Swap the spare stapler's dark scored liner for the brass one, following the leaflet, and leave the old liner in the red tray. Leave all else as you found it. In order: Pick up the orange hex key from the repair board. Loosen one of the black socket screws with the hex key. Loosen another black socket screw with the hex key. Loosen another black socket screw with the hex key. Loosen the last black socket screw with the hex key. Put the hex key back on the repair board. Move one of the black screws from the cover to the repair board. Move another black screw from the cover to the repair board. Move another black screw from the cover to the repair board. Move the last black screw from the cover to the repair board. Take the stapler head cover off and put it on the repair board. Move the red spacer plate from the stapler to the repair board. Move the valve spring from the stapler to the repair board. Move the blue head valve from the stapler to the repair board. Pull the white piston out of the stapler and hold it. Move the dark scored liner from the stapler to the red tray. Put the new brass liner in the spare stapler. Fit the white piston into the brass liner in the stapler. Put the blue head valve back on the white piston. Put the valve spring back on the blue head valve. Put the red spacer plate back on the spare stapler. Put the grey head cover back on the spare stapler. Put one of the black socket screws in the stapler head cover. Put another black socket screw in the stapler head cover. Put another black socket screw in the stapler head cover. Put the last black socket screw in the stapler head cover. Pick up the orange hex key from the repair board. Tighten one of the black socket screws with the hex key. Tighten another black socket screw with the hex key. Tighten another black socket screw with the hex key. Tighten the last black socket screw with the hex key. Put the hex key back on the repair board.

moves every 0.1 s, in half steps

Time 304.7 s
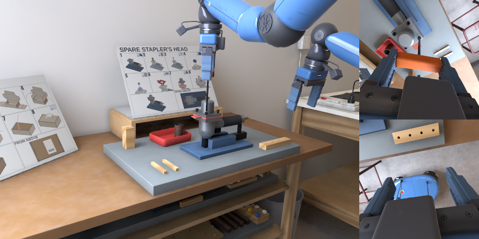C516 R602558500489598517584500555094e661524434 L524535494500600500489500401075e556495423

L498498500500396500500
L500498498500396500500
L502498498500394500500
L502500498500396500500
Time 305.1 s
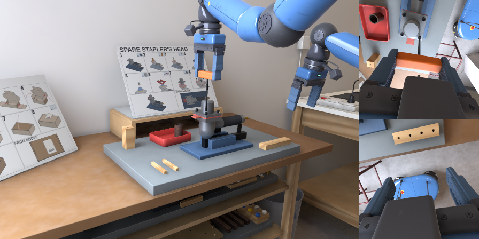C516 R602558500489598517584500555094e661524434 L524535494500600500565500424075e556495423

L500500500500396500500
L500500500500396498500
L500498500500394498500
L500498498500394500500
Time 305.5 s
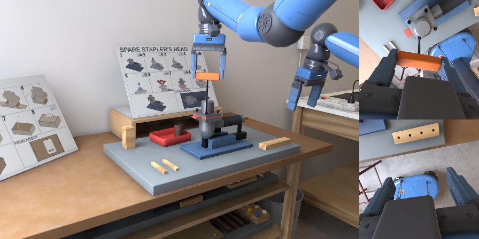C516 R602558500489598517584500555094e661524434 L524535494500600500600500495075e555495423

L500500498500396500500
L502500498500396500500
L502500500500394500500
L500500500500396500500
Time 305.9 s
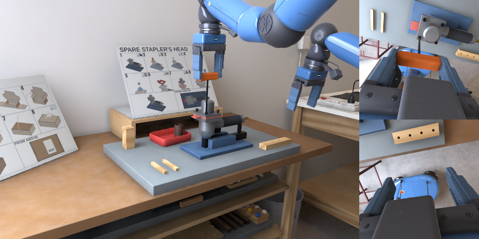C516 R602558500489598517584500555094e661524434 L524535494500600500572500569075e556496423

L500500500500396500500
L500500500500394500500
L500500500500394500500
L500500500500396500500
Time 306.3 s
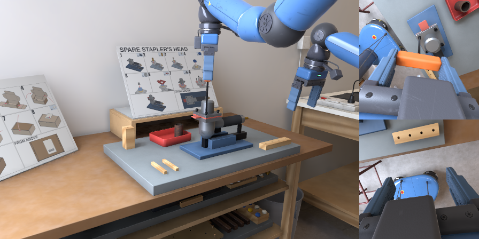C516 R602558500489598517584500555094e661524434 L524535494500600500499500600075e556495423

L500500500500396500500
L502498500500394500500
L502498500500394500500
L500498500500396500500
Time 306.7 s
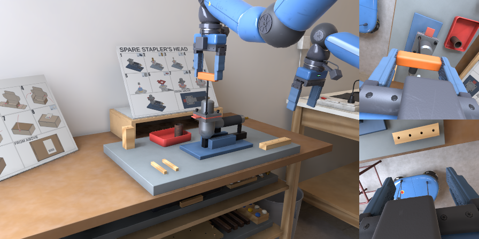C516 R602558500489598517584500555094e661524434 L524535494500600500427500568075e556495423

L500502498500420500500
L500506498500462500500
L500510498
L500512500
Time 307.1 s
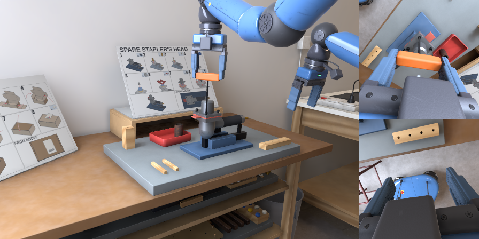C516 R602558500489598517584500555094e661524434 L524535494500600500407500537075e556495423

L500514500
hold
hold
L500506498
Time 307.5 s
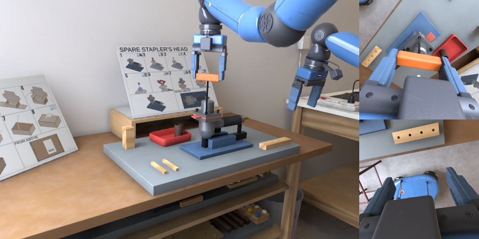C516 R602558500489598517584500555094e661524434 L524535494500600500407500537075e556495423

L500504498500508500500
L500502498500546500500
L500502498500586500500
L500502498500604500500
